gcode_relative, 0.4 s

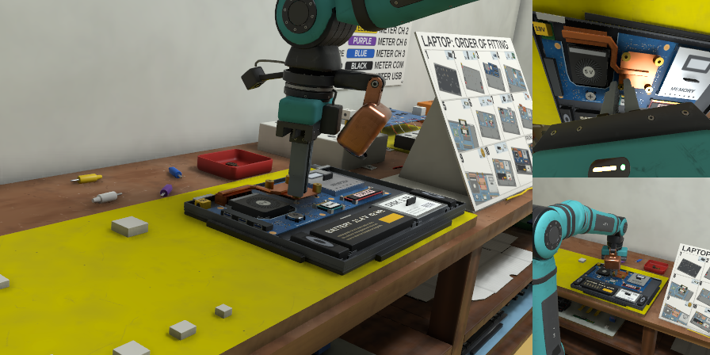R 579 -101 855, 0 0 -100, 10 -99 0, 11. Camera 317 675 1086, 36 -90 -27, -91 -39 10

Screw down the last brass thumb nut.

G91 G1 X0.6 Y-0.5 Z0.0 A-0.1 B0.1 C-0.3 S25.6
